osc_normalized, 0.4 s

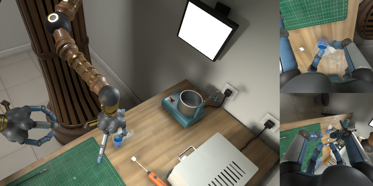R 616 -327 1040, 1 71 -71, 71 50 50, 39, tips 0 -29 179, 29 0 179, 0 29 179, -29 0 179. L 709 -96 877, 3 2 -100, -82 -57 -4, 27, tips 0 23 179, 146 0 157, 0 -24 179, -143 0 160. Camera 1150 -360 1762, -49 45 -74, 61 79 8

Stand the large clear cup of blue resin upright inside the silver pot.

[0.000, 0.000, 0.000, 0.000, 0.000, 0.000, 0.60, 0.000, 0.000, 0.000, 0.000, 0.000, 0.000, 0.000, 0.000, 0.000, 0.000, 0.000, 0.000, 0.000, -0.003, -0.060, 0.000, 0.000, 0.000, 0.71, 0.000, 0.000, 0.000, 0.000, 0.000, 0.000, 0.000, 0.000, 0.000, 0.000, 0.000, 0.000]
